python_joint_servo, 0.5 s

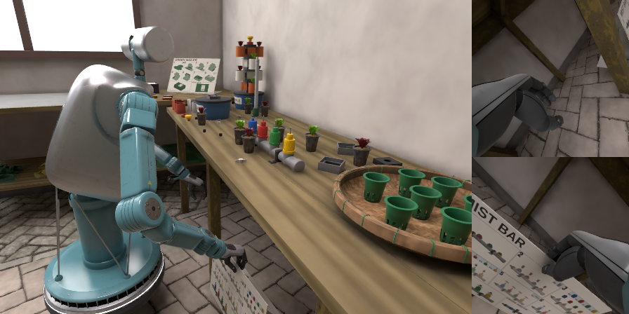R joints 10 45 -33 88 -36 -20 86, 456 -347 325, 16 1 -99, 99 3 16, 0, tips 14 40 124, 23 51 125, 6 52 125. L joints 27 44 -53 95 -9 -19 48, 478 194 354, 14 -9 -99, -86 49 -17, 33, tips 15 -23 124, 24 -71 126, 6 -71 126. Torso joints 25. Base. Camera 105 -1113 1078, 39 86 -34, 91 -41 1
right.servo_j([0.171, 0.789, -0.574, 1.530, -0.635, -0.341, 1.507])
right.gripper.move(0.000)
right.move_thumb(0.014, 0.040, 0.124)
right.move_index(0.023, 0.051, 0.125)
right.move_middle(0.006, 0.052, 0.125)
left.servo_j([0.471, 0.770, -0.926, 1.662, -0.155, -0.339, 0.844])
left.gripper.move(0.033)
left.move_thumb(0.015, -0.023, 0.124)
left.move_index(0.024, -0.071, 0.126)
left.move_middle(0.006, -0.071, 0.126)
torso.move(0.025)
base.move(0.000, 0.000, 0.000)

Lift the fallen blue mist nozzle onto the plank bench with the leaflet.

right.servo_j([0.172, 0.790, -0.576, 1.532, -0.633, -0.343, 1.507])
right.move_thumb(0.019, 0.069, 0.110)
right.move_index(0.019, 0.035, 0.117)
right.move_middle(0.005, 0.034, 0.114)
left.servo_j([0.472, 0.768, -0.926, 1.657, -0.155, -0.337, 0.844])
left.gripper.move(0.034)
left.move_thumb(0.016, -0.023, 0.124)
base.move(-0.096, -0.059, 0.077)
